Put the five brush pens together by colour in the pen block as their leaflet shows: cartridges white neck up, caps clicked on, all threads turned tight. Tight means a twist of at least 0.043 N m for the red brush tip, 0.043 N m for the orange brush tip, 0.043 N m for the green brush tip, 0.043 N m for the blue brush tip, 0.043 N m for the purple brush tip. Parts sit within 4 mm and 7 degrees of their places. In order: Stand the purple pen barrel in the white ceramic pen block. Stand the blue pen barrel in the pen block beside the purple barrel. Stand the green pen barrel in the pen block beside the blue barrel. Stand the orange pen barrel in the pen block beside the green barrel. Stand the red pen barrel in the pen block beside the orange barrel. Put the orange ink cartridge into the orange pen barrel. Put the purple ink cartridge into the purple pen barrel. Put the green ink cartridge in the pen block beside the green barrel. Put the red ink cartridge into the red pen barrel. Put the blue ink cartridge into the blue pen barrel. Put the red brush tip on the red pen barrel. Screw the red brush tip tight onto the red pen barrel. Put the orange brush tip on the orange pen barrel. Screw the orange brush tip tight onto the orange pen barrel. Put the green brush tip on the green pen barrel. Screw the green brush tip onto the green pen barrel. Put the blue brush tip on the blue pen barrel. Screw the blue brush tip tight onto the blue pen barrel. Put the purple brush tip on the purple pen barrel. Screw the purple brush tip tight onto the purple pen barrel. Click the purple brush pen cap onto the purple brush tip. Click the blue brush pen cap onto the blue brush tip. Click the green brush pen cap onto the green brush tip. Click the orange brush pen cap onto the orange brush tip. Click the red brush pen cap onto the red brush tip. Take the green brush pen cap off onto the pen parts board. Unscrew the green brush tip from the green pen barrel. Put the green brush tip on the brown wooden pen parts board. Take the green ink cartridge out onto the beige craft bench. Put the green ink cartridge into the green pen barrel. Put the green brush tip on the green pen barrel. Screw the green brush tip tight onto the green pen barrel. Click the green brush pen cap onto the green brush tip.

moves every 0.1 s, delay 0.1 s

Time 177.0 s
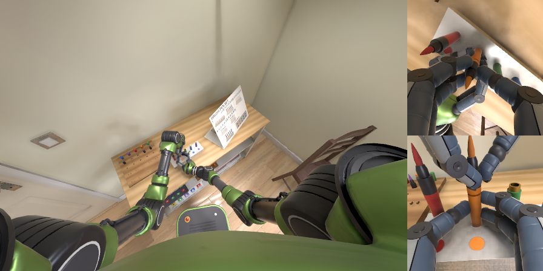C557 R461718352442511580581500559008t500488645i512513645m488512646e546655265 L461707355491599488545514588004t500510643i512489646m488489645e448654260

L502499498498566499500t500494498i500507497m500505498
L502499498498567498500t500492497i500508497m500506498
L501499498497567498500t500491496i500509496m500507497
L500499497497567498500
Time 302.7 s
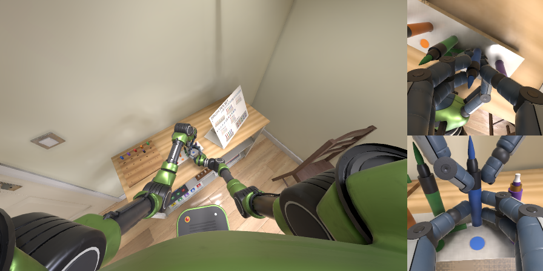C557 R480718366442510580581500559008t500488644i512513646m488513646e548655270 L480707368493599491553512584010t500514645i512487647m488486647e454649274

L500499498500500500500t500501500i500501500m500506500
Lt500501500m500505500
L500499499500502500500t500496499i500504499m500502499
L500499499500510500500t500491496i500507497m500503497
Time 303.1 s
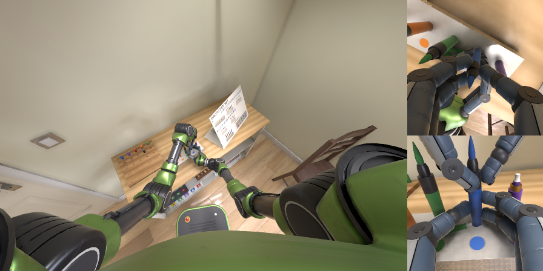C557 R480718366442510580581500559008t500488644i512513646m488513646e548655270 L480707368493599491553512584007t500514646i512488647m488491647e454649274

L500500499499520500500t500489496i500509497m500505497
L501500498499532500500
L501499498499541500500
L501499497500546500500t500492497i500509496
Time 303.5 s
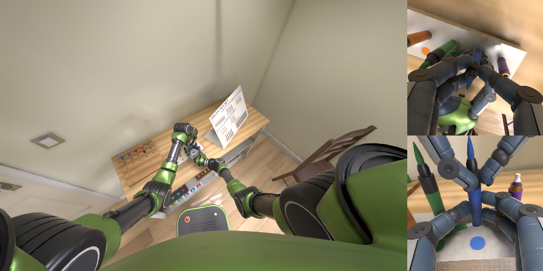C557 R480718365442510580581500559008t500488644i512513646m488513646e548655270 L480707368491599492565512575004t500511645i512489647m488491646e453648275

L501499497500547500500m500505498
Rt500523488i500480492m500482492 L501499497499547500500
L500499497499546500500m500502499
L500498498499541500500t500492497i500511496
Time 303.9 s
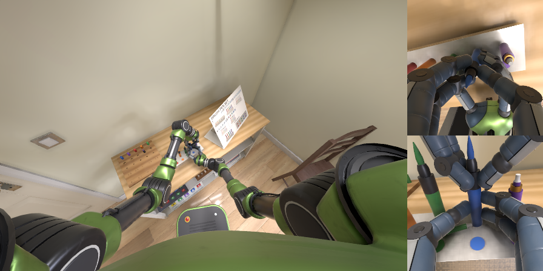C557 R480718365442510581581499559008t500488644i512513646m488513646e548655270 L480707367487599498597513521002t500510645i512488647m488495645e453646279

L500499498499533500500t500491496i500513495
L500498499499520500500t500490495i500516494
Lt500493497i500514494m500497501
L500498499500503500500i500511496m500501500
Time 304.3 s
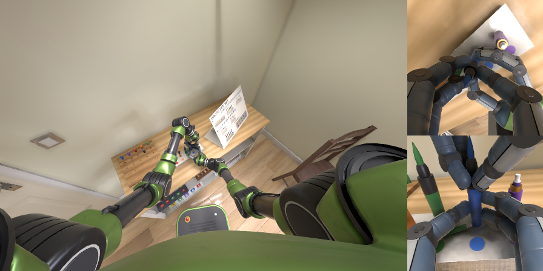C557 R480718366442510581581500559008t500488645i512513646m488513645e548655270 L480707366487599503597513478000t500509644i512487648m488496644e454644284

Lt500494498
Lt500493497
L500499499500502500500
L500499498500516500500t500493497m500499500
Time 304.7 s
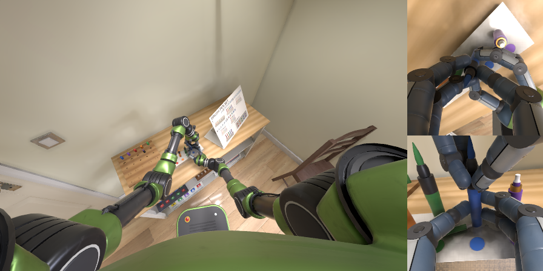C557 R480718366442510581581500559008t500488645i512513646m488513645e548655270 L480707366487599503596513476000t500509644i512487648m488497644e454644284

L499499498500532500500
L499499498499543500500
L499499498499545500500t500493497i500512495m500499500
L500498498499535500500t500491497i500514495m500499501
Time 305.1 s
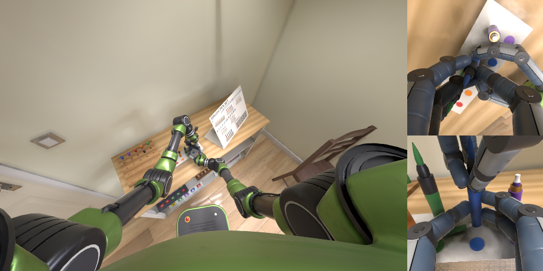C557 R480718366442510581581500559008t500488645i512513646m488512645e548655270 L480707366489599507584513447000t500509644i512486648m488498643e455642287

L500498498499522500500t500493497i500512496m500499501
Rt500523488i500479490 L500498499500508500500t500498499i500505498
L499498500500500501500t500501500i500501499m500498500
L499499500500496501500t500503500i500499499m500496500
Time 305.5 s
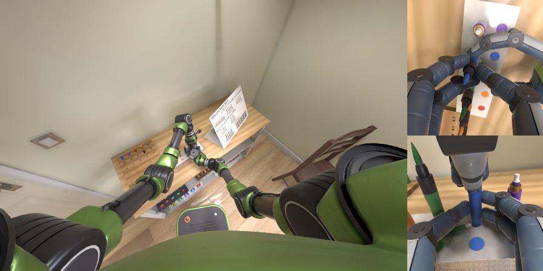C557 R480718366442510581581500559008t500488645i512513646m488512645e548655270 L480707366492599509562513423000t500508644i512484649m488500643e456640290

L499499500500492500500t500503500i500498500m500495501
L500499501501476500500t500504500i500497500m500493502
L500499501501459500500t500507500i500496499m500484503
L500500500501448500500t500507501i500498499m500480505
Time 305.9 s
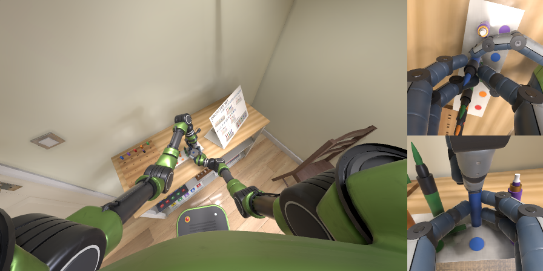C557 R480718366442510581581500559008t500488645i512513646m488512645e548655270 L479707366490599509571513431005t500512644i512482648m488498642e455640289

L500500500501444499500m500479505
L501499500501443499500i500501499m500488502
L501499500501443499500m500499500
L500500500502443499500t500501500m500504499
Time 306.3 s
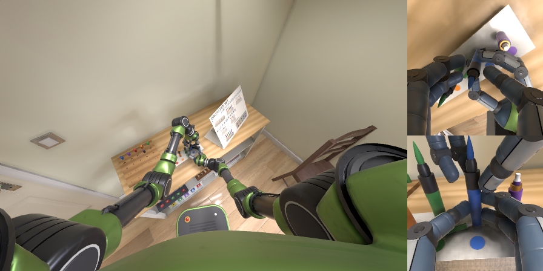C557 R480718365441510580581500559008t500488645i512513646m488513646e548655270 L479707367486599501599514492023t500519645i512481647m488477647e453644283

L500500500502444499500t500498500i500503500m500505500
L499499499502444500500m500505500
L500499499501446500500t500495500i500505500m500505500
L501499500501460499500t500495500i500505500m500505500
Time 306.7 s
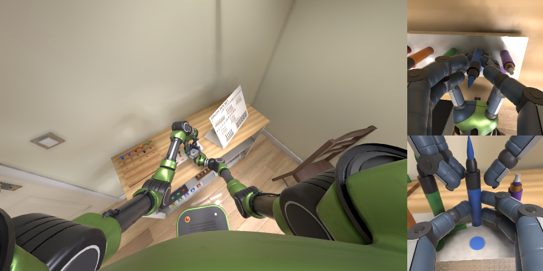C557 R480718365441510580581500559008t500488645i512513646m488513646e548655270 L479707367489599493580513559019t500518645i512483647m488481647e453648276

L501500501501477499500t500495500i500505500m500505500
L500499501501491500500t500495500i500505500m500505500
L500499500t500495500i500501500m500505500
Lt500501500m500505500
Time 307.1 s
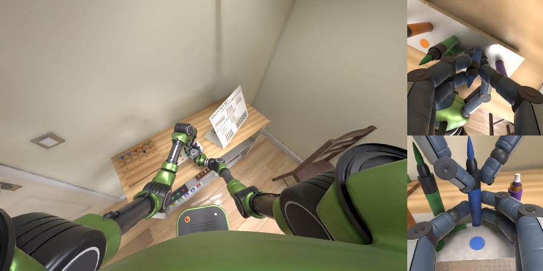C557 R480718366442510580581500559008t500488645i512513646m488513646e548655270 L479707368493599491553512584008t500513646i512487647m488487647e453649274

Lm500505500
Lt500496498i500504498m500502499
L500500499500501500500t500491497i500507498m500504498
L500500498500510500500t500488496i500509497m500506497
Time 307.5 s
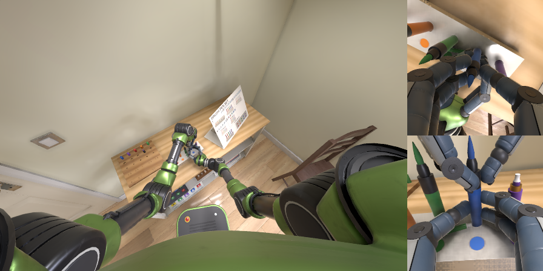C557 R480718366442510580581500559008t500488645i512513646m488513646e548655270 L480707368493599491553512584007t500513646i512487647m488491647e454649274

L501500498500520500500t500490496m500507497
L501499498499532500500
L501499498499541500500i500509496
L501499498499546500500i500510496
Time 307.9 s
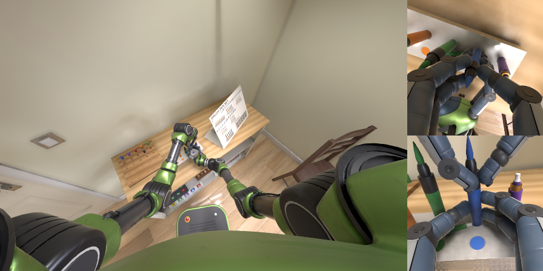C557 R480718365442510580581500559008t500488645i512512646m488513645e548655270 L480707367491599492570512571004t500510645i512488647m488491646e453648275

L501499497500547500500
L500499497500547500500i500509497m500502499
L500499497499546500500
L500499498499541500500t500491497i500510496
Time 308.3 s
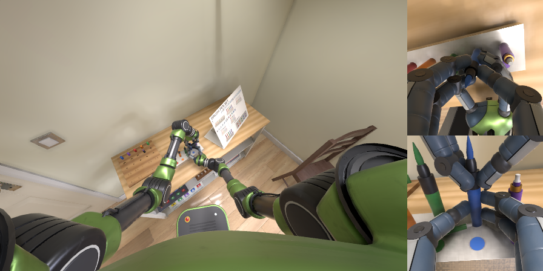C557 R480718365442510581581500559008t500488645i512512646m488512645e548655270 L480707367487599498597513521001t500510645i512487647m488495645e453646279

L500499498499533500500t500490496i500513495
L500499499499520500500t500489495i500515493m500501499
Li500517493
L500498499500503500500t500494497i500514494m500497501
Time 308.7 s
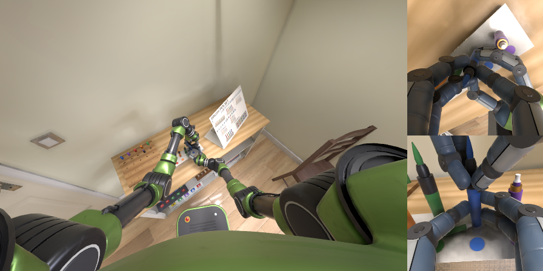C557 R480718366442510581581500559008t500488645i512512646m488512645e548655270 L480707366487599503597513478000t500508644i512486648m488496644e454644284

Lt500494497i500510496m500500501
Lt500493497i500511496m500501500
L500499499500503500500t500491496i500513495m500502499
L500499499500516500500t500492497i500512496m500501500
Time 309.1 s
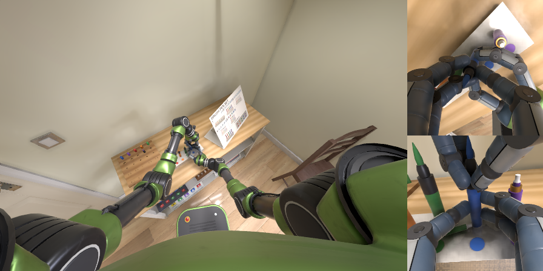C557 R480718366442510581581500559008t500488645i512512646m488512645e548655270 L480707366487599503596513476000t500508644i512486648m488496644e454644284

L499499498500532500500t500493497i500511496m500499500
L499499498499543500500m500499500
L499499497499545501500t500492496i500512495m500499500
L500498498499535500500t500490496i500514495m500499501
